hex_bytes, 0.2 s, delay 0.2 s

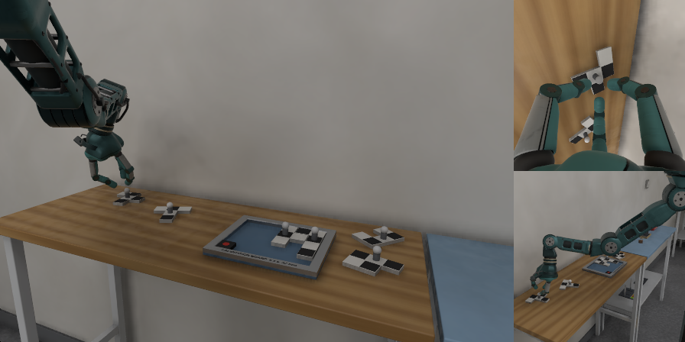R -380 260 935, 18 90 38, 79 -37 49, 29, tips 0 -23 152, 20 12 152, -19 11 152. Camera 328, 0 24 97, 100 -1 0

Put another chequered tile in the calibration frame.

8037FF83F800800800CD4800800800800800800800800800
